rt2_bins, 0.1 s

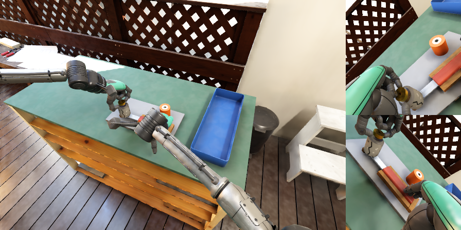R 493 166 47, 1 1 -100, 87 49 1, 96, tips 15 -12 123, 21 106 124, 4 106 125, -13 107 122, -28 104 102. L 517 359 79, -1 1 -100, -100 -6 1, 19, tips 17 -23 106, 17 -71 107, 6 -43 74, -10 -40 66, -21 -39 59. Base. Camera 235 -81 541, 56 38 -74, 56 -83 -1

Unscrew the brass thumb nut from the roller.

0 128 128 128 128 128 128 0 128 128 128 128 128 128 128 128 128 128 128 128 128 128 128 128 128 128 127 128 100 204 128 128 128 128 128 128 128 128 128 128 128 128 128 128 128 128 128 128
